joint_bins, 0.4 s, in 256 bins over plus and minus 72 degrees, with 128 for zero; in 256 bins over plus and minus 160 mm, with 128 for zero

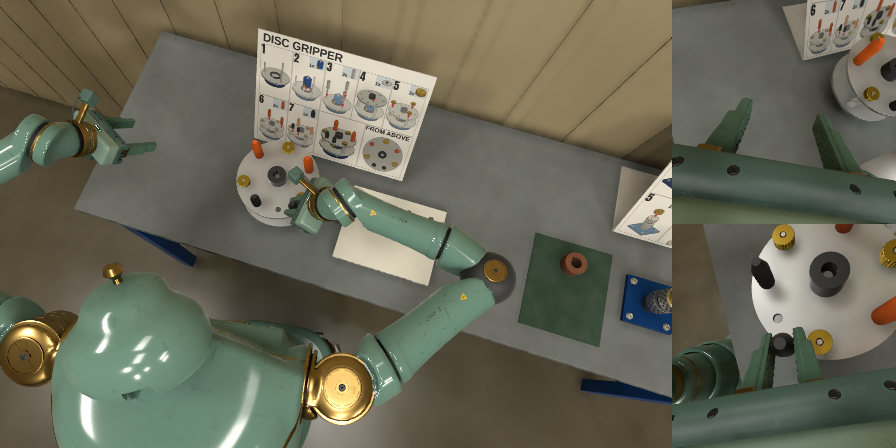R joints 93 53 -94 125 -110 59 -18, 416 -90 1022, 15 56 -81, 96 -28 -1, 21. L joints 114 71 -103 119 -107 59 -5, 506 252 1108, 50 -40 -76, -63 -78 0, 66. Torso joints 350. Base. Camera 106 -219 2007, 28 3 -96, 13 -99 1

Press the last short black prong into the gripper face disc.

128 125 129 127 129 129 128 27 128 128 128 128 128 128 128 152 128 128 128 128
